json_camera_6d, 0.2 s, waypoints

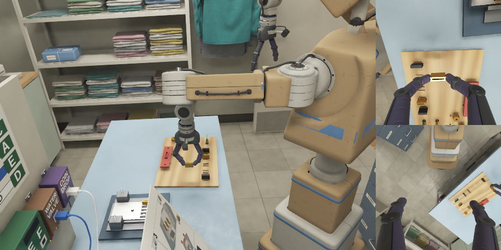R 305 -248 1167, 6 86 50, -74 37 -56, 126, tips 0 -74 146, 0 74 147. L 4 144 1135, 6 86 51, -100 2 7, 26, tips 0 21 146, 0 -22 146. Base. Camera 780, -5 -86 -50
{"right": {"position": [0.305, -0.248, 1.167], "rotation": [0.666, 0.342, -0.663, -0.744, 0.371, -0.556], "gripper": 0.126, "thumb": [0.000, -0.074, 0.146], "index": [0.000, 0.074, 0.147]}, "left": {"position": [0.004, 0.144, 1.135], "rotation": [-0.047, 0.509, -0.859, -0.997, 0.025, 0.069], "gripper": 0.026, "thumb": [0.000, 0.021, 0.146], "index": [0.000, -0.022, 0.146]}, "base": [0.000, 0.000, 0.000]}

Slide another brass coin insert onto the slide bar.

{"right": {"position": [0.305, -0.249, 1.167], "rotation": [0.666, 0.343, -0.663, -0.744, 0.370, -0.556], "gripper": 0.126, "thumb": [0.000, -0.074, 0.146], "index": [0.000, 0.074, 0.147]}, "left": {"position": [-0.029, 0.166, 1.102], "rotation": [-0.039, 0.508, -0.860, -0.998, 0.026, 0.060], "gripper": 0.011, "thumb": [0.000, 0.008, 0.141], "index": [0.000, -0.002, 0.139]}, "base": [0.000, 0.000, 0.000]}
